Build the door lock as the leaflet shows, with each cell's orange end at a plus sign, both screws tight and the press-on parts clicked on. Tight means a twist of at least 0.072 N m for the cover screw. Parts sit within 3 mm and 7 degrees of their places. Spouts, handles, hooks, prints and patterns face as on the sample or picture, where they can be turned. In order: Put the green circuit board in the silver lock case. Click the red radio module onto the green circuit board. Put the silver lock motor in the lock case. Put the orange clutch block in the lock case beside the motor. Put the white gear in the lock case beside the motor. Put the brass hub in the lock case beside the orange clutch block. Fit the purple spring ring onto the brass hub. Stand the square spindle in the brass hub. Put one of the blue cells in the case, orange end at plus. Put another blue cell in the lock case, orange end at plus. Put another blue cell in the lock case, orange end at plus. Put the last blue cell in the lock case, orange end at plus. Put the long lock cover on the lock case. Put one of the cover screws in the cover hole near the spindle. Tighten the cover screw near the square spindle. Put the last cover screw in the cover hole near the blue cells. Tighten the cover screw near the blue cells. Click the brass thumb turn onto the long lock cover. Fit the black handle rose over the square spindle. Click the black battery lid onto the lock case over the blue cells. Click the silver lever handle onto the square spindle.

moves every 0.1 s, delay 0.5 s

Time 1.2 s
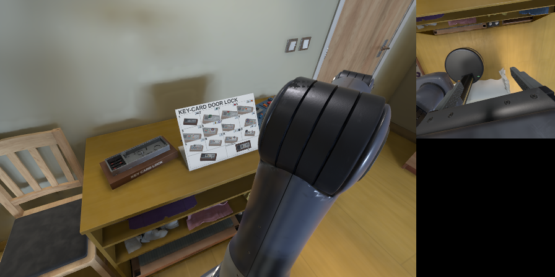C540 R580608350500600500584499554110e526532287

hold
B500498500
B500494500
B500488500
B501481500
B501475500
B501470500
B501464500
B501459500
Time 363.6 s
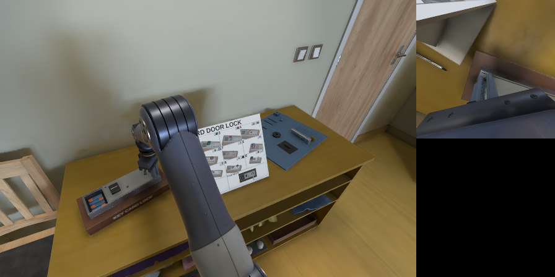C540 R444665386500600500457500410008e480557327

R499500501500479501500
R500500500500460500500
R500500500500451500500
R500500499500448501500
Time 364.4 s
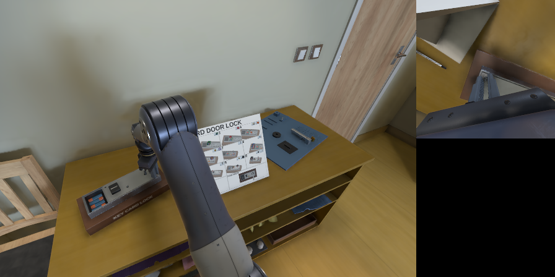C540 R444665387500600500497500400012e479558327

R500500499500449500500
R501500499500450500500
R501500499499450500500
R501500499499450500500
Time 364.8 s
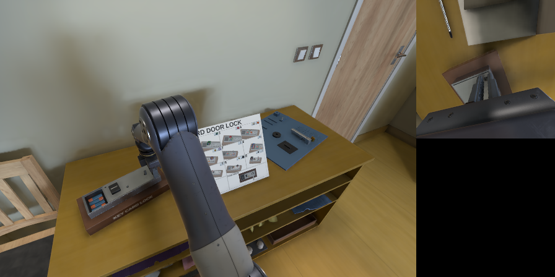C540 R444665387500600500567500425012e480557327

R501500499500449501500
R500500499500450501500
R500500500500449500500
R500500500500453500500
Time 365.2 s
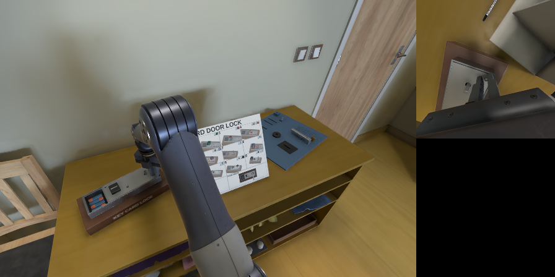C540 R444665387500600500600500493012e480557327

R501500500500471500500
hold
hold
R500500500
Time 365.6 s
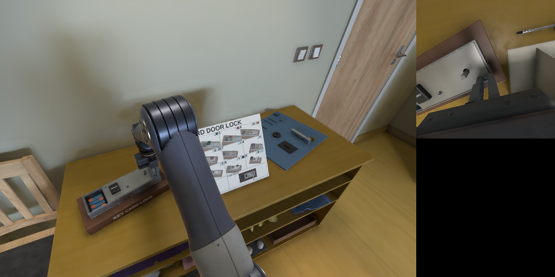C540 R444665386500600500583500556012e480557327

R500500500500503501496
R500500500500521500500
R501500500500541500500
R501500500500550500497
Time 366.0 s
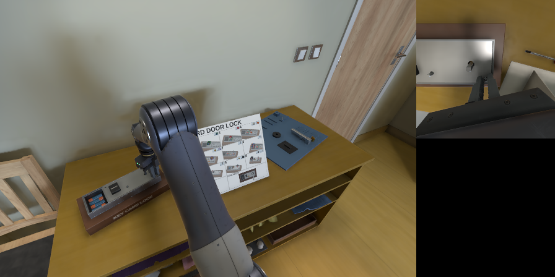C540 R444665386500600500558500582012e480557327

R501500499500551500500
R500500499500550500500
R500500499500550500500
R500500499500550500500
R500500499500551500500
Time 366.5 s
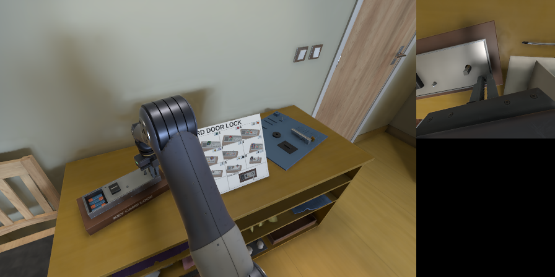C540 R444665387500600500585500552008e480557327

R500500499500550500500
R500500500500551500500
R499500500500550500500
R499500500500550500500
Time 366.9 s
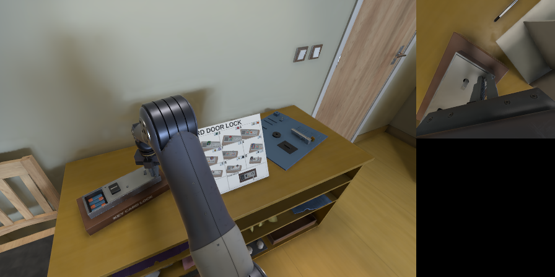C540 R444665387500600500599500488008e480557327

R499500500500551500500
R499500500500551500500
R499500500500551500500
R499500500500547500500
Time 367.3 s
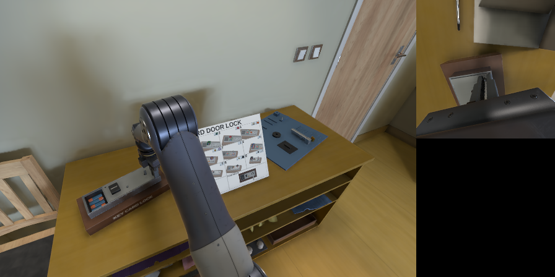C540 R444665387500600500563500422008e480557327

R499500501500529500500
hold
hold
R499500501500500501500
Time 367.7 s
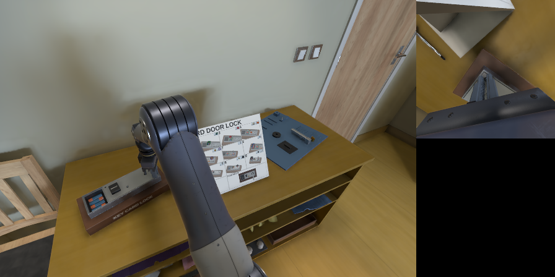C540 R444665386500600500492500400008e480557327

hold
R499500501501496501504
R499500501501478501500
R500500500500459500500
